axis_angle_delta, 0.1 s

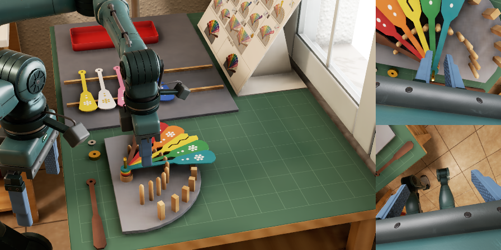R 385 -158 196, 0 0 -100, 0 -100 0, 110. L 489 119 65, 0 1 -100, 38 -93 -1, 22. Base. Camera 715 -800 808, -12 81 -58, 99 15 0

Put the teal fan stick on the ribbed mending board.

right position: 0.0 0.0 0.0
left position: 0.0 0.0 -1.4
base: 0.0 0.0 0.0
